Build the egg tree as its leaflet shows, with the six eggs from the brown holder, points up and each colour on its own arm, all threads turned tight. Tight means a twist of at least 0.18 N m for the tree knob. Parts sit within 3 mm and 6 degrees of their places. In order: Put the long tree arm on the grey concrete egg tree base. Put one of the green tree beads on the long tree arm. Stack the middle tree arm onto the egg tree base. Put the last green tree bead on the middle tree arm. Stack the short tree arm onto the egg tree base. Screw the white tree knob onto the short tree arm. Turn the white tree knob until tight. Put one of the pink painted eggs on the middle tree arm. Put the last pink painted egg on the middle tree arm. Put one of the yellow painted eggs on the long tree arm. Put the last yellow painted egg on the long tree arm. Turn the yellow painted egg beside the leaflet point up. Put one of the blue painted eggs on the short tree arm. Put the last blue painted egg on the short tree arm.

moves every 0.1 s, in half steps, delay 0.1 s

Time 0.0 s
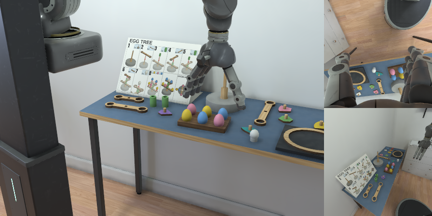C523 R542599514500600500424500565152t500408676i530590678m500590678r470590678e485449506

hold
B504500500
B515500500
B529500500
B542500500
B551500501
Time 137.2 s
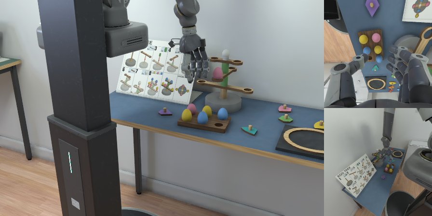C523 R534615615514599494547499588053t500461676i530537678m500537678r470538678e495452609

R490536494498440496500
R493538496499438494500
R493542496499438494500
R495546497500440496500
R498550496500442496500
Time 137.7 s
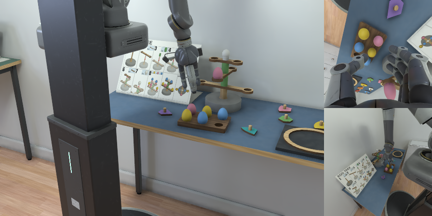C523 R531626614520598502489500599053t500461676i530537678m500537678r470538678e498461617

R498550496500446496500
R499544497502462497500
R498536499501482498500
R501522498
hold
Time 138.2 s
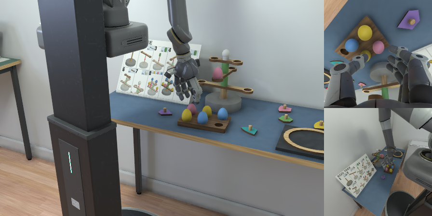C523 R531638613520598510455500589053t500461676i530537678m500537678r470538678e502475627

hold
hold
hold
R500502500
R500512500
R500526500
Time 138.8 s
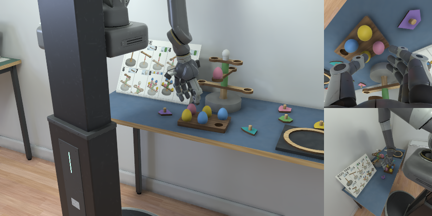C523 R531639613520597510456500590053t500461676i530537678m500537678r470538678e502476627

R500542500
R498550499
R498544499
R500532500
R500516500
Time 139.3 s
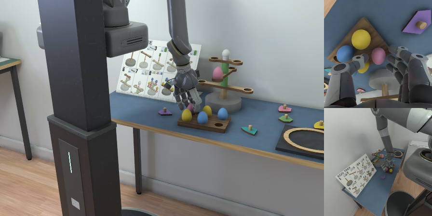C523 R531650613520597510456500590053t500461676i530537678m500537678r470538678e504488633

hold
R500500500
hold
Rt500504500i500496500m500496500r500496500
Rt500505500i500490500m500490500r500490500
Rt500505500i500495500m500495500r500490500
Rt500505500i500495500m500495500r500495500
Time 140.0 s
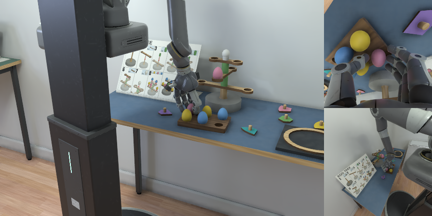C523 R531652613520597510456500590045t500464676i530531678m500532678r470532678e504490633

Rt500505500i500497500m500501500r500497500
Rt500505500
Rt500502500i500499500m500498500
Rt500505498i500498499m500494499r500496499
Rt500507498i500497499m500493499r500495499
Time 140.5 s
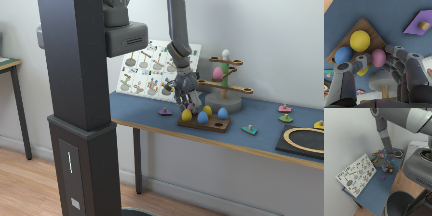C523 R531651613520597510456500590040t500469676i530528678m500532678r470527678e504490633

R500498500r500496499
R500494500i500497500m500493499
R500478500r500498500
R500458500r500499500
R500430500500498500500t500504499
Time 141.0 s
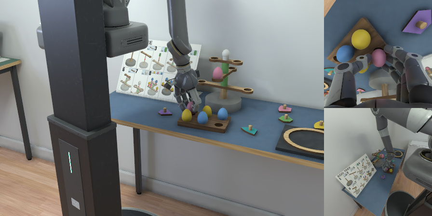C523 R531648613520597510456500590037t500471675i530524677m500532679r470522677e504488633

R503408502t500503499
R507396504500496500500t500502500i500501501m500494499r500501501
R511396509
R517398518500496500500t500502500i500501500
R521402523499494502500t500502500r500501500
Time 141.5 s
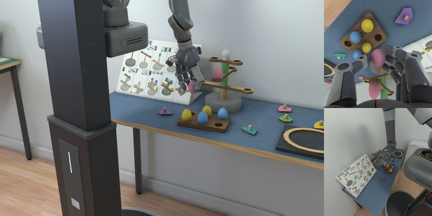C523 R533622615520597511453500588038t500470676i530525678m500531679r470523678e498461618

R525414525501494503500t500501500i500501500m500495499
R529426525500496500500m500496499
R533434530500496500500r500501500
R538432540500494500500i500501500e513472419
R547430546500492500500t500501499m500497499e508480434
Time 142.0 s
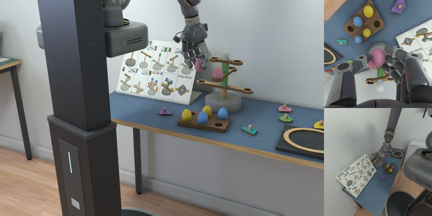C523 R540600622520597511449500586038t500469676i530525678m500531679r470524678e498443590

R552432553502492501500e510490450
R558434558502494501500
R562440563502494501500t500504499i500499500m500497499r500499500
R566448565500492500500t500506499m500496499r500498500
R568460568500492500500i500498500m500495499
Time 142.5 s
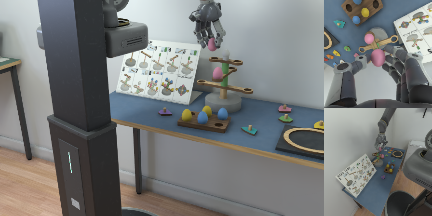C523 R556582638519597513443500582038t500469676i530526678m500530678r470524678e501440578

R570470572500494500500
R573486572500494500500t500504499
R570506572501492498500t500502500i500501500m500495499r500501500
R561542561501494498500
R549572547501494498500t500501500
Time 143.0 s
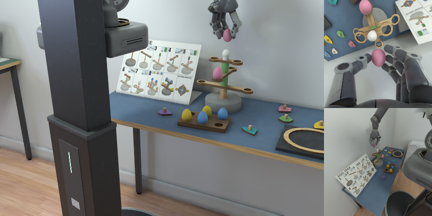C523 R576579657517598514437500578037t500470676i530525678m500531679r470523678e513450584

R532590532501494498500m500496499r500501500
R520596517501496498500t500501499i500501500
R508590510
R502576504503498499500m500497499
R500554500t500503499
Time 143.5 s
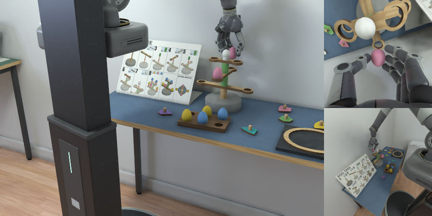C523 R582602664516598514434500576038t500469676i530526678m500530678r470524678e526468595

R499534497501498498500t500505499i500499500m500496499r500499500
R497516498i500498500
Rt500505499m500495499
Rt500504499
Rt500503500
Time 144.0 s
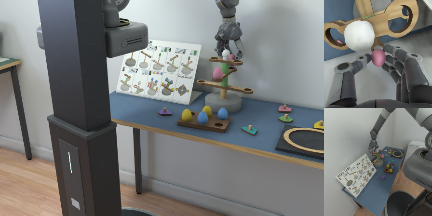C523 R582609664517597515433500575037t500470676i530524678m500531678r470523678e528472597

Rt500502500i500501500m500495499
Rm500496499r500501500
Rt500501499
Ri500501500
R500500500
R503510499502500504500t500502500
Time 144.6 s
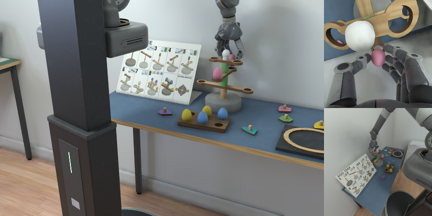C523 R582609663517597515434500575038t500469676i530525678m500530678r470524678e528472597

R503518499503500507500t500504499i500499499r500499499
R503520499t500505499m500495499
R500516500i500499500r500499500
R497512501
R498508499
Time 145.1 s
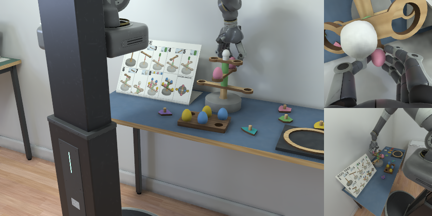C523 R583613663514598516434497575037t500470676i530524677m500530678r470523677e531476596

R501504498
Rt500503499
Rt500502500i500501500m500495499r500501500
hold
Rt500501500m500497499
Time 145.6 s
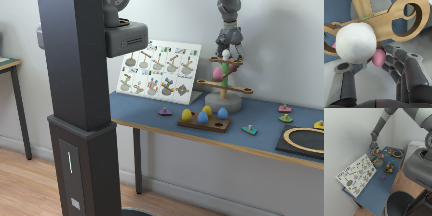C523 R582614663514598516434497575037t500470676i530524678m500531678r470523678e532476596

Rt500501500i500499500m500499500r500499500
Rt500499500i500501500m500501500r500501500
Rt500498500i500502500m500502500r500502500
Rt500496500i500504500m500503500r500504500
Rt500495500i500505500m500504500r500505500
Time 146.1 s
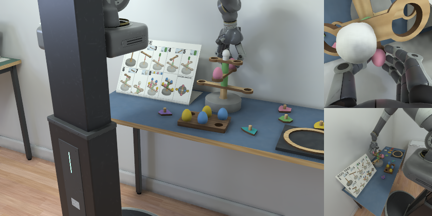C523 R582614663514598516434497575040t500469676i530526678m500532679r470524678e532476596

Rt500493500i500510500m500507500r500512500
Ri500509500m500504499
hold
hold
R500480500t500499500
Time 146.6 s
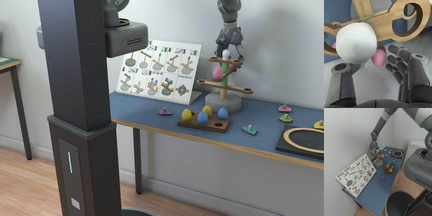C523 R582614663514598516434497575053t500462676i530536678m500538678r470536678e532476596

R498458499t500499500
R493432489
R486418477500502500500
R474418458500504500500
R463430439500506500500
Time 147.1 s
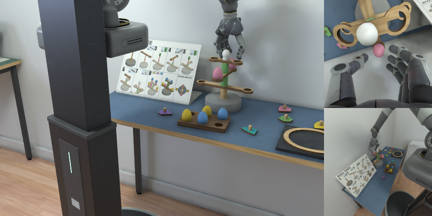C523 R581601661514598516434497575054t500461676i530537678m500538678r470537678e527467591

R456440428500506500500
R453448424499506502500
R451458420499506502500
R449468416497508501500
R448482413497508501500
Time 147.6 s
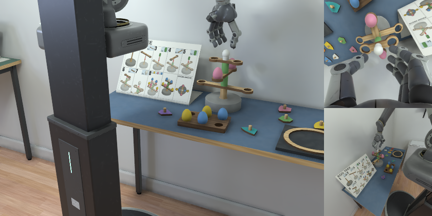C523 R569585642516597516438497579054t500461676i530537678m500538678r470537678e513447577

R446498412497508501500
R448516413500508500500
R449532419500508500500
R456554430497508501500
R466576446497508501500
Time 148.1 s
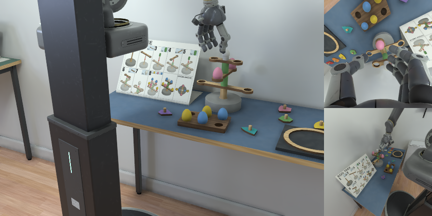C523 R555586618518597514445498583054t500461676i530537678m500538678r470537678e501438568

R475590461497508501500
R482596472498508499500
R488600481498508499500
R493600489498508499500
R499600494499506497500
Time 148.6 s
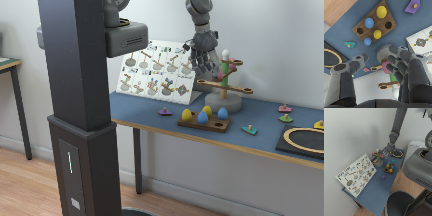C523 R548610608518598512451499587054t500461676i530537678m500538678r470537678e510448586

R499596497499504497500
R499584497499504497500
R500568500
R502548501
R500530500
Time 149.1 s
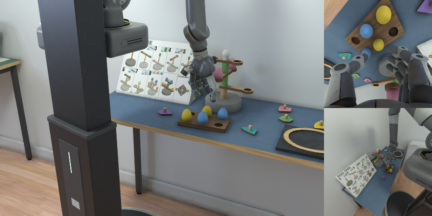C523 R547634607520597511455500589054t500461676i530537678m500538678r470537678e519470607

R500514500
hold
hold
hold
hold
R500514500
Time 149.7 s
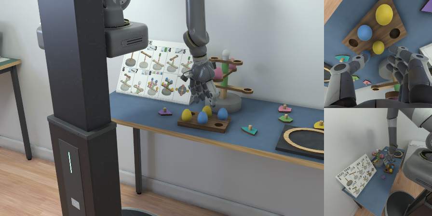C523 R548639607520597511455500589054t500461676i530537678m500538678r470537678e521474609

R500528500
R500542500
R498550499
R498544499e518544513
R500532500500502500500
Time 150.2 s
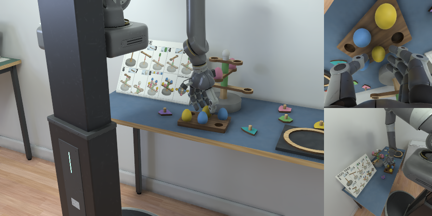C523 R547649607520597510455500589054t500461676i530537678m500538678r470537678e523483613

R500516500
R500504500500500500500
hold
hold
Rt500505499i500492500m500492500r500492500
Rt500505499i500490500m500489500r500490500
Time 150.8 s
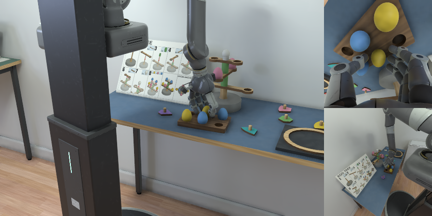C523 R547652607520597510455500590054t500461676i530537678m500538678r470537678e525487614

Rt500505500i500496500r500496500
Rt500504500i500496500m500496500r500496500
Rt500504500m500501500r500497500
Rt500504500i500497500
Rt500500501i500501500m500499500r500501500
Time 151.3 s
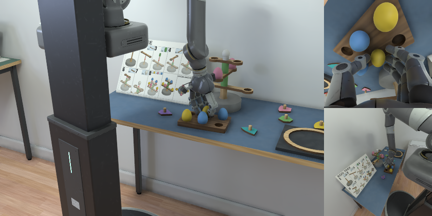C523 R547651607520597510455500590040t500467676i530528678m500531678r470528678e525487614

Rt500502500i500499500m500497500r500501500
Rt500505499m500495499r500499500
Rt500507498i500497499m500495499r500497499
Rt500506498m500495499
R500498500t500506498i500497499m500493498r500496499
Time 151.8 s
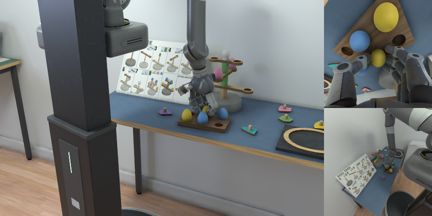C523 R547652607520597510455500590038t500470675i530527677m500531678r470527677e525487614

R499486502
R500470500i500498500r500498500
R500444500m500492498
R498418499
R500400500
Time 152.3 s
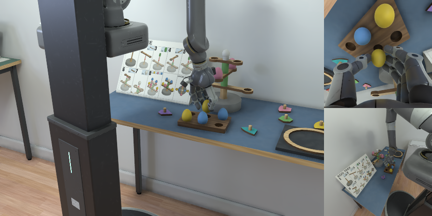C523 R547642607520597510455500589037t500470675i530524677m500531678r470524677e523480612

R500394500
R503394499
R507394500
R512394500
R517396499
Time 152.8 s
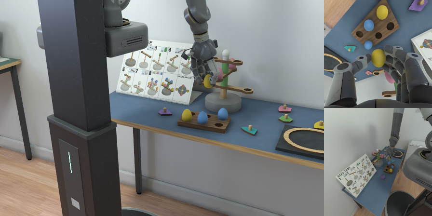C523 R548613607521597510455500589037t500470675i530524677m500531678r470524677e511453594

R529410499499510502500
R542432500499530502500
R549456505500548500500
R549478509500556500500
R545490511500560500500
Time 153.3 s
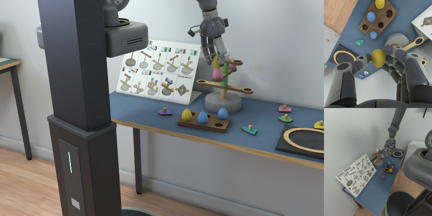C523 R558594607522597504480500598037t500470675i530524677m500531678r470524677e502440578

R542496512500560500500
R539496513500560500500
R536496513500560500500
R535496512498560499500
R533496511498560499500
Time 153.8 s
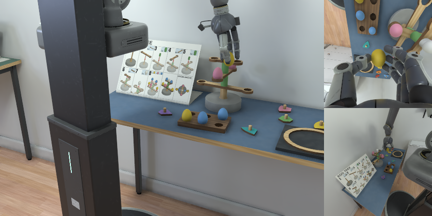C523 R569593610520598492538500593037t500470675i530524677m500531678r470524677e503445589

R532496513500560500500
R533498511500560500500
R533498511499560497500
R530498512499560497500
R530496512500560500500
